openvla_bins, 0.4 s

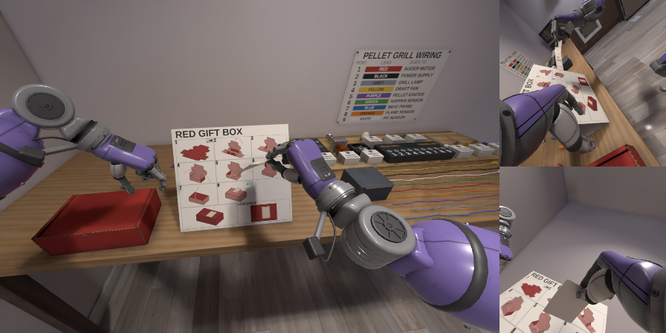R 47 -16 399, -51 -9 86, -15 -97 -19, 0, tips 15 42 124, 16 52 126, 7 45 63, -10 43 56. L -250 52 445, -7 75 66, -98 6 -18, 34, tips 15 -13 125, 15 -80 125, 6 -44 75, -10 -40 66. Base. Head 6 34. Camera 471, 0 -83 -56

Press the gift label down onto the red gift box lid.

128 128 128 128 128 128 0 128 128 128 128 128 128 128 128 128 128 128 128 128 128 128 128 128 128 88 128 128 128 128 128 128 128 128 128 128 128 128 115 182 133 128 128
